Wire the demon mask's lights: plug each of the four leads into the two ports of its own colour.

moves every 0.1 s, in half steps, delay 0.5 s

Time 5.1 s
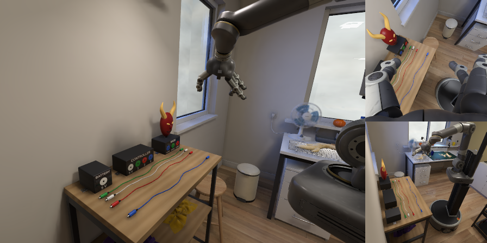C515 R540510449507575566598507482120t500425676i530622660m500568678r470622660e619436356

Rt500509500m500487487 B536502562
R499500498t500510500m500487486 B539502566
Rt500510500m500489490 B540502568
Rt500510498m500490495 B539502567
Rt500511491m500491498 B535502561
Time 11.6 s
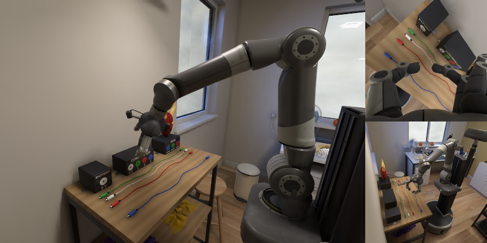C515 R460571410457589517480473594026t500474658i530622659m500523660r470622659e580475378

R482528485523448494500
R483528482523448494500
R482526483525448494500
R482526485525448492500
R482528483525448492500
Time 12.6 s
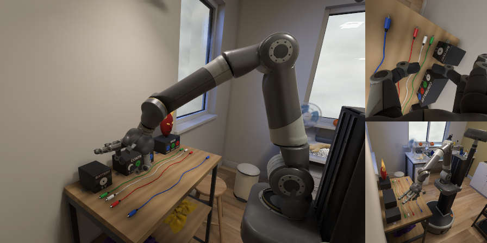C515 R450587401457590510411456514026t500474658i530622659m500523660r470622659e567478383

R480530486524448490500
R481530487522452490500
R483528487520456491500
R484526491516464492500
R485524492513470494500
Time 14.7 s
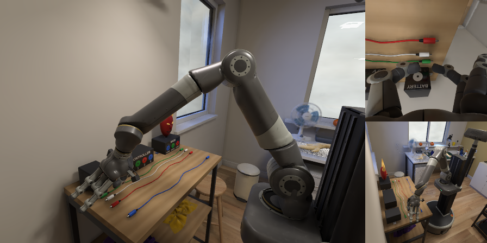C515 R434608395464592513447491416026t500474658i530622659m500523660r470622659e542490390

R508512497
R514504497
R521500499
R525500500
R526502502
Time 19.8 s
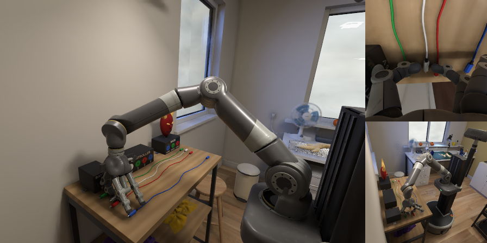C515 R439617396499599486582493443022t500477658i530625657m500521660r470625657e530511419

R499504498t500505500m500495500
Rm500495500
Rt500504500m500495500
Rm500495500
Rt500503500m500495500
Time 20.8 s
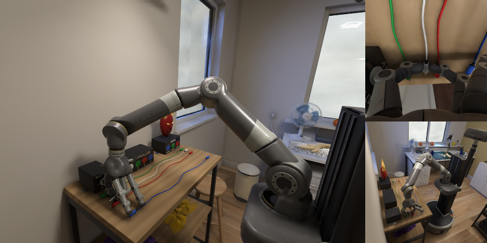C515 R439618396498599486582494443009t500482657i530625657m500514660r470625657e530511419

hold
Rt500502499i500496503r500496503
R500496500t500503499i500497502m500494498r500497502
R500490500
R501478502501502502500t500505498i500497502m500492496r500497502
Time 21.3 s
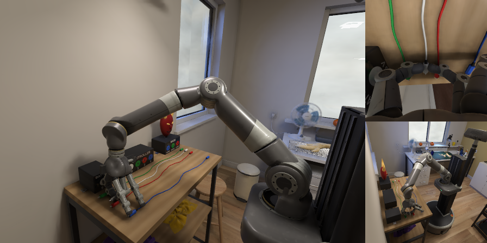C515 R439618396499599486582493443007t500483657i530623659m500513660r470623659e530511419

R503468503502506506500
R507460508506514511500t500506497i500496503m500491495r500496503
R511456515508522516500t500507497m500490495
R518458521510530522500t500507496i500497502m500489494r500497502
R522466526509538527500
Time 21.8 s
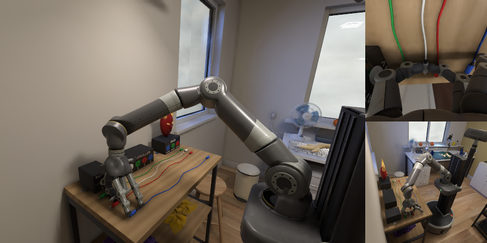C515 R439618396499599486582493443007t500483658i530618662m500513660r470618662e531511419

R522476528506542530500t500508496i500498502m500487493r500498502
R523482530504546530500
R527488535499548528500t500509495i500498502m500485492r500498502
R527490537493550523500
R524494540485550518500t500510494m500484490
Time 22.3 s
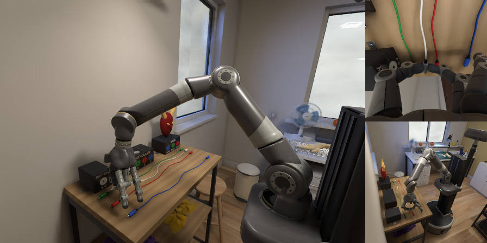C515 R441607399484599493571507430006t500483658i530614665m500513660r470614665e542499415

R525500542479550512500
R524504545470550504500t500511494m500482490
R523508543461546498500
R520512542457542491500t500512493i500499500m500481488r500499500
R520516542453538486500
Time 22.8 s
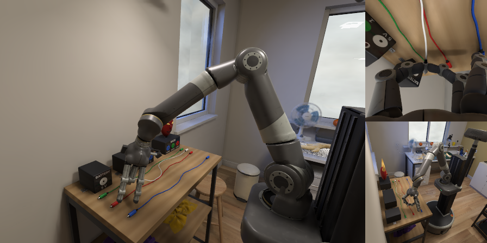C515 R448602409459591508529521407006t500483658i530612667m500513661r470612667e559485403

R514516540453532486500t500513492i500498501m500480487r500498501e504538585
R508516537457528485500i500496503m500479486r500496502e498544581
R503516533463522485500
R497516528470518487500t500514491i500496502m500478485r500496503
R491514522480512492500
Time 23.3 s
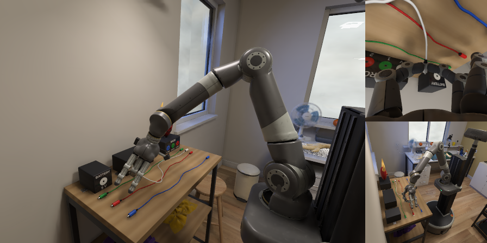C515 R454604420460591499482491402006t500483658i530611668m500512661r470611668e564485409

R487512519488506496500t500515491m500477484r500497502
R489508510495504497500t500515490i500498501m500476483r500498501
R491504505
R496500501t500516489i500497502m500475482r500498501
R501500502500500500500
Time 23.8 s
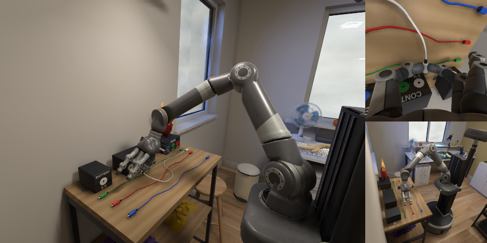C515 R456608429469591473455461420006t500483658i530606671m500512661r470606670e562496429

Rt500517489i500497501m500473481r500497501
hold
R500500500t500518488i500498501m500472480r500498501
R495500504
R491502510i500498501m500471478r500498501
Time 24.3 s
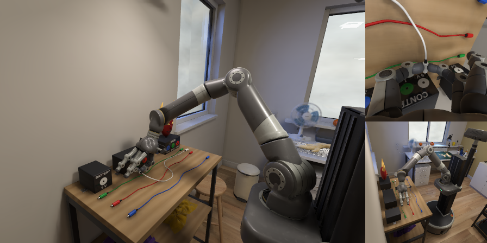C515 R454610432470590470451458423006t500484658i530603672m500512661r470603672e560501432

R484502514t500519487r500497501
R478500516i500497501m500470477r500497501
R479500513
R484500510t500520486i500498501m500469476r500498501
R488498508
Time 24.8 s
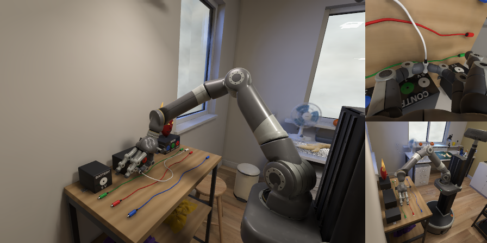C515 R453610433470590469451458424006t500484658i530600674m500512661r470600674e559501433

R489500506
R491500505
R493500504
R493500504
R492500507i500499501r500499501
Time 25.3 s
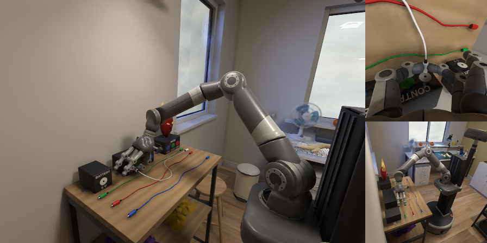C515 R449610436470590469451458424006t500484658i530596675m500512661r470596675e556504435

R490500508
R490500508
R489500510
R485500511
R483500512
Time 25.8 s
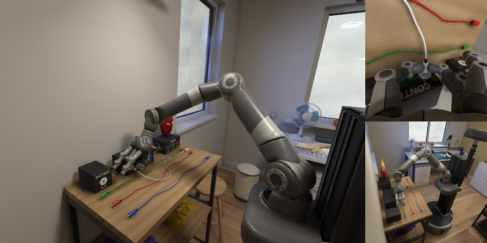C515 R447610437470590469451458424006t500484658i530596676m500512661r470595676e554506435

R485500511
R485498511
R482498515
hold
hold
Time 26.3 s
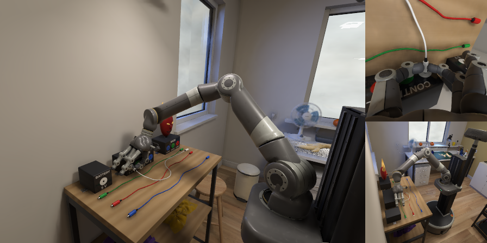C515 R445610438470590469451458424005t500484658i530595676m500512661r470595677e553507436

hold
R496498506
R499498503
R503498501
R506498500
hold
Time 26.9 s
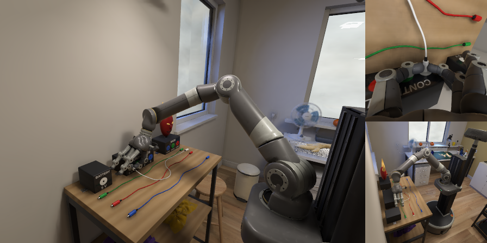C515 R444610439470590469451458424005t500484658i530595676m500512661r470595677e551508436

hold
R503498501t500515490m500475483
R501498502t500505497m500491495
Rt500499500m500501500
Rt500498500m500502500
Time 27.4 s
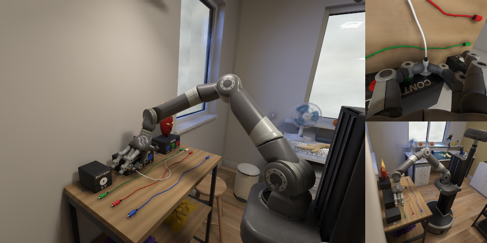C515 R444610439470590469451458423005t500484658i530595676m500512661r470595677e552507436

R500500500t500496500m500503500
Rt500495500m500504500
Rt500495500i500515492m500507499r500515492
Ri500519489m500505499r500519489
Ri500519489r500519489
R501498497i500516489r500514491
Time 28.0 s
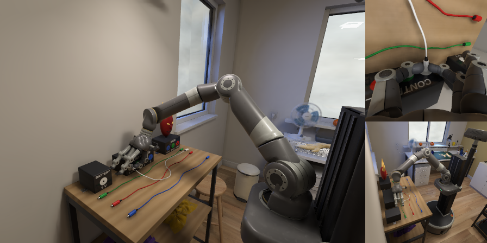C515 R444610439470590469451458423008t500483658i530595676m500514661r470595677e552507436

R506488494500500500500t500500499i500511491m500499500r500515490
R513474489503500501500i500507494r500517487
R522464484514502504500i500505496r500509493
R523462475523504507500t500496500m500504500r500505495
R510470454533506510500r500504496
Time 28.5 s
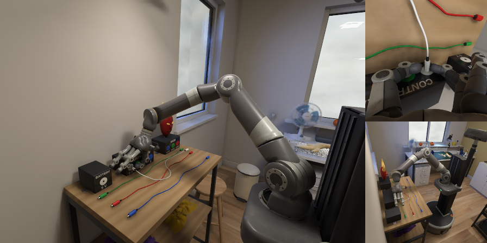C515 R445610440470590470451458424019t500478658i530615665m500520660r470606671e552508436

R493484441539508514500r500504496
R482496434536508513500r500503497e496454408
R477500432532506512500r500503497e487470424
R469502428525504511500e477482432
R463502415515502506500r500506494
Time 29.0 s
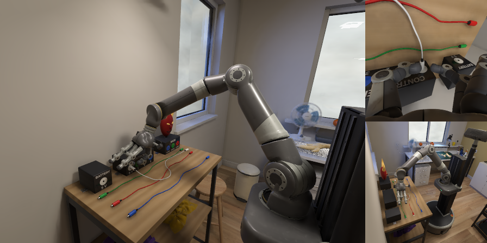C515 R449603435465592482451466420021t500477657i530624658m500521660r470620661e558498428

R460504412506500498500
R462504418502500493500
R465506429501502491500
R469510441502502489500
R473514458501500491500
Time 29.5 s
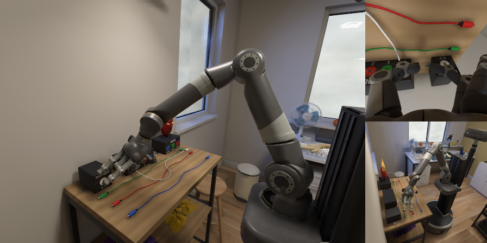C515 R442602416455589510449484416026t500474657i530625657m500523660r470618663e557486405

R478516480500500494500r500503497
R485514494
R493508498r500506495
R497504499
hold
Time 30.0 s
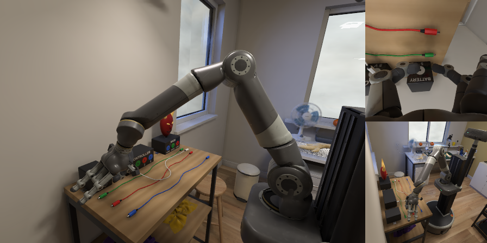C515 R432604397462592513447490416026t500474657i530625657m500523660r470619662e545489396

hold
hold
R489502506
R479506512
R472514516502500499500
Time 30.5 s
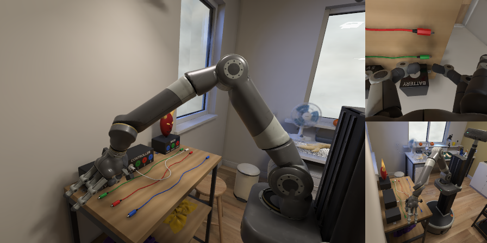C515 R430607395464592513447491416027t500474657i530625657m500523660r470623659e539493395

R470522517
R477534512
R486540509500502500500
R495534504
R500524500
R508514499
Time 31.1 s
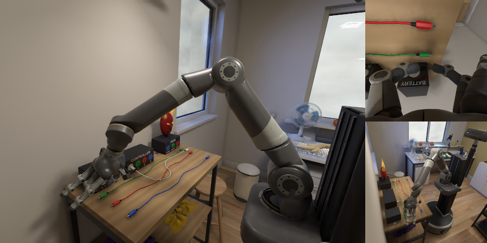C515 R426608397464592513447491416027t500474657i530625657m500523660r470624657e536495397

R516506499
R527500499
R534500501
R539500504
R540500505
